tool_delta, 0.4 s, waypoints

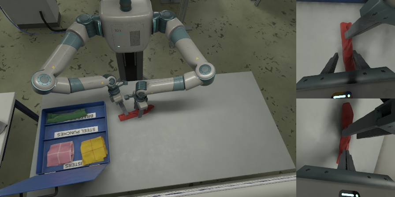R -106 1126 460, 36 80 -47, 26 -57 -77, 1. L -27 1120 468, -10 99 -12, -39 7 92, 62. Base. Camera 2045, 3 89 45, 100 -4 0

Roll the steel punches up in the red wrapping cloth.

R500498500499500500499 L496502526500500501500 B500500500
